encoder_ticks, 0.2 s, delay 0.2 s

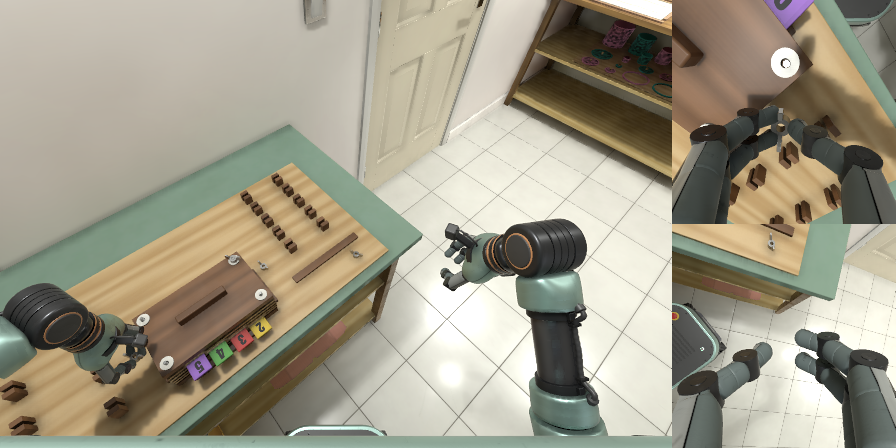R joints -5 11 131 19 -100 42, 439 -226 1066, 39 16 -91, 81 -53 26, 19, tips 0 -19 146, 12 18 147, -12 17 147. L joints -34 63 122 50 -74 26, 289 399 962, 1 0 -100, -100 6 -1, 6, tips 0 12 144, 12 -11 146, -12 -11 146. Torso joints 890. Base. Head 0 54. Camera 125 1 1641, 58 0 -81, 0 -100 0
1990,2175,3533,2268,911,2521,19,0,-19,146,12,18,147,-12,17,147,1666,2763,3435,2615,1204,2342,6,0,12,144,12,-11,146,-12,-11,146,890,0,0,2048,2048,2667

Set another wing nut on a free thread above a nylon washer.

1991,2173,3532,2266,910,2520,19,0,-19,146,12,18,147,-12,17,147,1711,2648,3489,2544,1082,2259,0,0,-4,136,12,3,140,-12,2,140,890,0,0,2048,2049,2667
